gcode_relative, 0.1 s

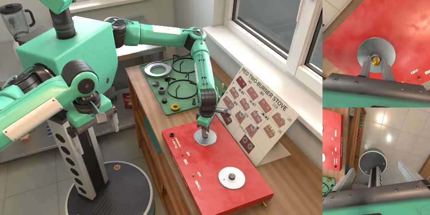R 422 -301 482, -1 0 -100, -30 -95 0, 110. L 562 206 102, 0 1 -100, 0 -100 -1, 26. Base. Camera 876 -677 1055, -40 65 -65, 87 49 -6

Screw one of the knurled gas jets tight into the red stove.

T2 G91 G1 X0.2 Y0.3 Z0.4 A-0.1 B-0.1 C11.0 S25.7
